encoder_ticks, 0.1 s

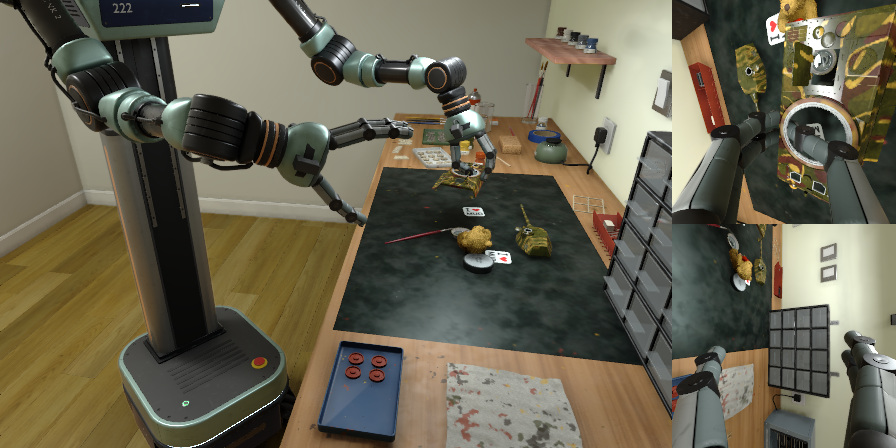R joints 36 -11 60 54 -63 -65, 691 55 265, 41 84 -37, 26 28 92, 126, tips 0 -75 145, 12 74 147, -12 74 147. L joints 14 34 78 30 -67 17, 578 497 121, 43 10 -90, -82 -37 -43, 0, tips 0 8 144, 12 -9 146, -12 -9 146. Torso joints 800. Camera 1142 -403 510, -69 57 -45, 65 76 -2
2453,1924,2728,2658,1326,1306,126,0,-75,145,12,74,147,-12,74,147,2205,2437,2932,2390,1281,2241,0,0,8,144,12,-9,146,-12,-9,146,800

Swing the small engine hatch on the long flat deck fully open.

2453,1925,2728,2659,1326,1306,126,0,-75,146,12,74,147,-12,74,147,2197,2461,2835,2444,1372,2173,0,0,-5,138,12,1,142,-12,2,141,800
